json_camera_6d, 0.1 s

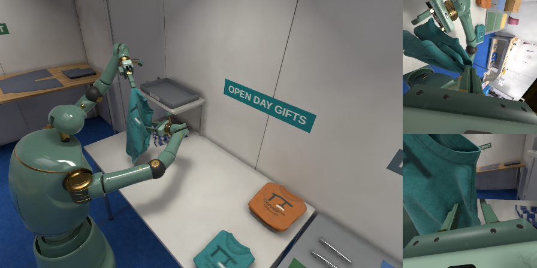R -306 -48 1361, -92 -14 35, 37 -51 78, 46. L -350 -247 1193, 35 92 -17, 29 -28 -92, 2. Base. Camera 997, 5 -82 -56
{"right": {"position": [-0.306, -0.048, 1.361], "rotation": [-0.073, -0.850, -0.522, 0.374, -0.509, 0.775], "gripper": 0.046}, "left": {"position": [-0.350, -0.247, 1.193], "rotation": [0.892, -0.270, 0.363, 0.289, -0.277, -0.916], "gripper": 0.002}, "base": [0.000, 0.000, 0.000]}

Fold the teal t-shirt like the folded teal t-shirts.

{"right": {"position": [-0.306, -0.047, 1.361], "rotation": [-0.073, -0.850, -0.522, 0.374, -0.509, 0.775], "gripper": 0.006}, "left": {"position": [-0.350, -0.247, 1.193], "rotation": [0.892, -0.270, 0.363, 0.289, -0.277, -0.916], "gripper": 0.004}, "base": [0.000, 0.000, 0.000]}
